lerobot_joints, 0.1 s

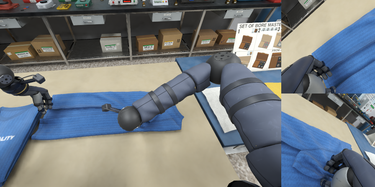R joints 88 14 -112 120 51 -102 139, 423 -41 27, 3 -2 -100, 87 -48 4, 21, tips 15 28 124, 21 64 126, 4 64 125, -13 65 122, -27 67 110. L joints 54 67 -52 101 71 -84 29, 496 379 74, -37 -1 -93, -93 -1 37, 24, tips 15 -27 125, 21 -66 126, 4 -66 125, -12 -67 122, -28 -69 109. Torso joints 635. Base. Head -7 49. Camera 128 -9 544, 66 -8 -75, -12 -99 0
{"right_j1.pos": 88.2, "right_j2.pos": 13.5, "right_j3.pos": -111.5, "right_j4.pos": 120.0, "right_j5.pos": 51.4, "right_j6.pos": -102.0, "right_j7.pos": 139.3, "right_grip.pos": 22, "right_thumb_x.pos": 15.2, "right_thumb_y.pos": 28.4, "right_thumb_z.pos": 124.4, "right_index_x.pos": 21.1, "right_index_y.pos": 64.1, "right_index_z.pos": 125.5, "right_middle_x.pos": 3.8, "right_middle_y.pos": 64.4, "right_middle_z.pos": 125.2, "right_ring_x.pos": -12.8, "right_ring_y.pos": 64.8, "right_ring_z.pos": 122.0, "right_little_x.pos": -27.2, "right_little_y.pos": 66.7, "right_little_z.pos": 109.6, "left_j1.pos": 53.8, "left_j2.pos": 67.4, "left_j3.pos": -51.5, "left_j4.pos": 101.1, "left_j5.pos": 70.6, "left_j6.pos": -83.5, "left_j7.pos": 29.3, "left_grip.pos": 25, "left_thumb_x.pos": 14.7, "left_thumb_y.pos": -27.0, "left_thumb_z.pos": 124.6, "left_index_x.pos": 20.8, "left_index_y.pos": -66.1, "left_index_z.pos": 125.6, "left_middle_x.pos": 3.9, "left_middle_y.pos": -66.5, "left_middle_z.pos": 125.4, "left_ring_x.pos": -12.3, "left_ring_y.pos": -66.6, "left_ring_z.pos": 121.8, "left_little_x.pos": -27.5, "left_little_y.pos": -68.8, "left_little_z.pos": 109.1, "t1.pos": 635.1, "forward.pos": 0.0, "left.pos": 0.0, "turn_left.pos": 0.0, "pan.pos": -6.9, "tilt.pos": 48.7}

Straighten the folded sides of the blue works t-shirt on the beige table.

{"right_j1.pos": 87.9, "right_j2.pos": 12.9, "right_j3.pos": -111.4, "right_j4.pos": 120.2, "right_j5.pos": 51.6, "right_j6.pos": -102.7, "right_j7.pos": 139.9, "right_grip.pos": 27, "right_thumb_x.pos": 15.2, "right_thumb_y.pos": 25.9, "right_thumb_z.pos": 124.4, "right_index_x.pos": 21.1, "right_index_y.pos": 67.0, "right_index_z.pos": 125.0, "right_middle_x.pos": 3.9, "right_middle_y.pos": 66.8, "right_middle_z.pos": 125.1, "right_ring_x.pos": -12.8, "right_ring_y.pos": 67.7, "right_ring_z.pos": 122.0, "right_little_x.pos": -27.3, "right_little_y.pos": 70.6, "right_little_z.pos": 109.6, "left_j1.pos": 53.9, "left_j2.pos": 67.4, "left_j3.pos": -51.5, "left_j4.pos": 101.1, "left_j5.pos": 70.6, "left_j6.pos": -83.6, "left_j7.pos": 29.3, "left_grip.pos": 26, "left_thumb_x.pos": 14.6, "left_thumb_y.pos": -27.7, "left_thumb_z.pos": 124.9, "left_index_x.pos": 20.8, "left_index_y.pos": -66.1, "left_index_z.pos": 125.6, "left_middle_x.pos": 3.9, "left_middle_y.pos": -66.5, "left_middle_z.pos": 125.3, "left_ring_x.pos": -12.2, "left_ring_y.pos": -66.6, "left_ring_z.pos": 121.8, "left_little_x.pos": -27.3, "left_little_y.pos": -69.2, "left_little_z.pos": 109.0, "t1.pos": 635.0, "forward.pos": 0.0, "left.pos": 0.0, "turn_left.pos": 0.0, "pan.pos": -6.8, "tilt.pos": 48.7}
